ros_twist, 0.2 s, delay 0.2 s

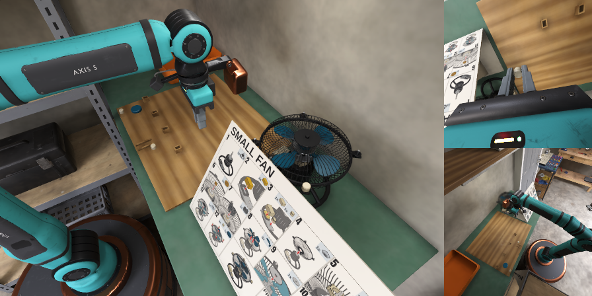R 567 -68 207, 0 0 -100, 11 99 0, 17. Base. Camera 385 -523 637, 31 59 -74, 86 -51 -5

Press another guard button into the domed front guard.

twist: {linear: {x: 0.143, y: -0.147, z: -0.011}, angular: {x: -0.01, y: 0.00, z: -0.93}}
gripper: {position: 0.000}
cmd_vel: {linear: {x: 0.000, y: 0.000}, angular: {z: 0.00}}
